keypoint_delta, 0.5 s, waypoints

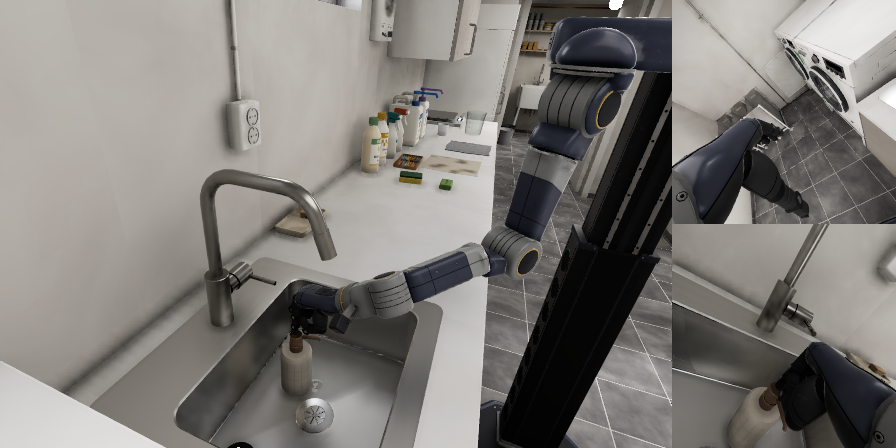R -58 543 572, -36 93 8, -76 -34 55, 0, tips 21 44 81, 17 49 125, 6 44 75, -10 40 66, -23 39 60. L 489 133 250, 0 100 0, 38 0 93, 96, tips 15 12 123, 21 -106 124, 4 -106 125, -13 -107 122, -28 -104 102. Camera 705, 2 46 89, 100 -4 0

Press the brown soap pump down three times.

R497494501504501499504502499t500500500i500499500m500500500r500500500l500500500 L496500500500500500500500500
